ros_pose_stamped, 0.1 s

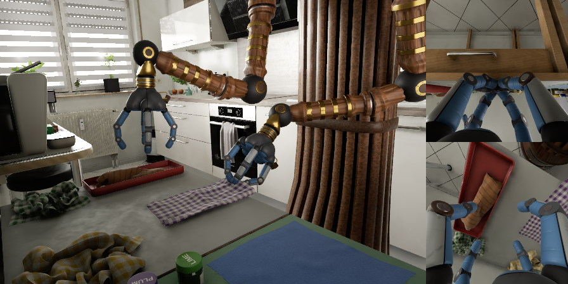R 637 -244 901, 10 -1 -99, 35 94 3, 124, tips 0 -71 179, 72 0 179, 0 72 179, -71 0 179. L 453 -24 779, 76 -1 -65, -45 71 -54, 10, tips 0 16 174, 14 1 172, -1 -14 172, -12 0 172. Base. Camera 1007 630 1100, -58 -79 -22, -80 60 -5
right_pose: {position: {x: 0.6365, y: -0.2442, z: 0.9010}, orientation: {x: 0.176, y: 0.983, z: 0.006, w: 0.052}}
right_gripper: {position: 0.1243}
right_thumb: {thumb_x: 0.0000, thumb_y: -0.0714, thumb_z: 0.1787}
right_index: {index_x: 0.0719, index_y: 0.0002, index_z: 0.1790}
right_middle: {middle_x: 0.0000, middle_y: 0.0725, middle_z: 0.1793}
right_ring: {ring_x: -0.0715, ring_y: 0.0000, ring_z: 0.1791}
left_pose: {position: {x: 0.4527, y: -0.0241, z: 0.7785}, orientation: {x: -0.344, y: 0.840, z: -0.163, w: 0.387}}
left_gripper: {position: 0.0101}
left_thumb: {thumb_x: 0.0000, thumb_y: 0.0162, thumb_z: 0.1738}
left_index: {index_x: 0.0139, index_y: 0.0006, index_z: 0.1720}
left_middle: {middle_x: -0.0007, middle_y: -0.0136, middle_z: 0.1722}
left_ring: {ring_x: -0.0125, ring_y: 0.0000, ring_z: 0.1716}
base: {forward: 0.0000, left: 0.0000, turn_left: 0.000}

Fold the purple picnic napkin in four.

right_gripper: {position: 0.1240}
right_index: {index_x: 0.0715, index_y: 0.0001, index_z: 0.1790}
right_middle: {middle_x: 0.0003, middle_y: 0.0727, middle_z: 0.1793}
right_ring: {ring_x: -0.0719, ring_y: 0.0001, ring_z: 0.1784}
left_pose: {position: {x: 0.4514, y: -0.0242, z: 0.7785}, orientation: {x: -0.344, y: 0.840, z: -0.163, w: 0.388}}
left_gripper: {position: 0.0000}
left_thumb: {thumb_x: 0.0000, thumb_y: 0.0142, thumb_z: 0.1731}
left_index: {index_x: 0.0094, index_y: 0.0001, index_z: 0.1701}
left_middle: {middle_x: 0.0004, middle_y: -0.0102, middle_z: 0.1709}
left_ring: {ring_x: -0.0090, ring_y: 0.0000, ring_z: 0.1706}
base: {forward: -0.0001, left: 0.0000, turn_left: 0.000}
